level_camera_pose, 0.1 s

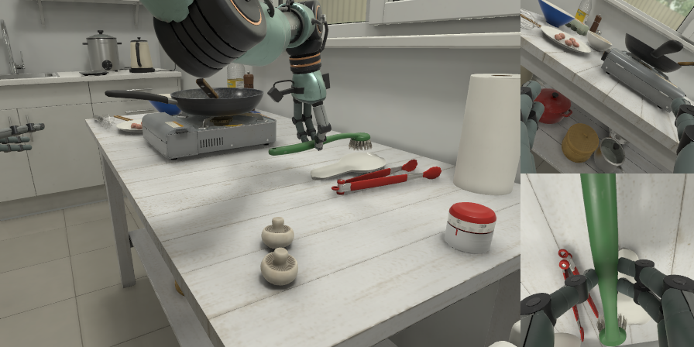R 112 192 760, 16 98 11, -38 -5 92, 16, tips 0 -17 145, 12 16 146, -12 16 146. L -599 218 944, 69 7 72, 67 -44 -60, 126, tips 0 75 145, 12 -74 147, -12 -74 147. Camera 1093, 0 33 94, 100 1 0
R528548440516598511462495592016t500500500i500500500m500500500 L350554486569507572567456440126t500500500i500500500m500500500

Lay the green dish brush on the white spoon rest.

R536551450516598513454496589001t500521490i500483493m500484493
